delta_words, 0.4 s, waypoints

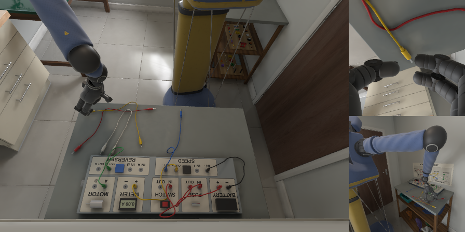R -350 732 477, -38 92 2, -40 -14 -90, 21, tips 0 -23 158, 15 20 160, -15 21 160. Base. Camera 793, 7 86 51, 100 -8 0

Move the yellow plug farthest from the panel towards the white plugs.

R down 28 away 1 tipnear 1 cw 1t500500500i500500500m500500500 B500500500
